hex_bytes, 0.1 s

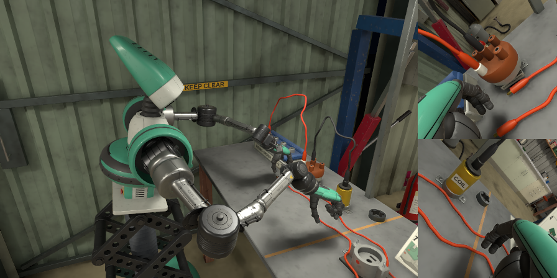R 375 600 740, 15 98 -15, 97 -11 23, 46, tips 15 16 125, 24 77 125, 7 77 126, -10 40 66, -21 39 59. L 304 597 1073, 3 99 12, -91 7 -40, 46, tips 15 -16 124, 24 -77 125, 7 -77 125, -10 -40 66, -21 -39 60. Base. Camera 673, -1 39 92, 100 3 0

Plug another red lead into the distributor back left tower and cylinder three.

7FA80280A7FB7F57F085C8008008008008008008008008008008008008008008008067FC7FD7F47F17FF863800800800800800800800800800800800800800800800800800800
